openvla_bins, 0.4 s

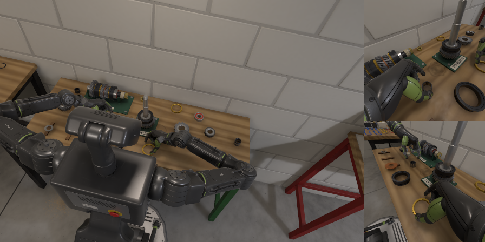R -163 124 1234, -56 64 52, -44 -76 47, 38, tips 15 10 125, 15 83 125, 6 43 74, -10 40 66, -21 39 59. L -385 -20 1279, 33 76 56, -55 63 -54, 31, tips 15 -15 124, 15 -79 126, 6 -44 74, -10 -40 66, -22 -39 60. Base. Camera 1895, 12 -59 -80

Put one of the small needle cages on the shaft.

127 136 139 128 128 128 101 128 128 128 128 128 128 128 128 128 128 128 128 128 128 128 128 128 128 128 128 128 81 128 128 128 128 128 128 128 128 128 128 128 128 128 128 128 128 128 128
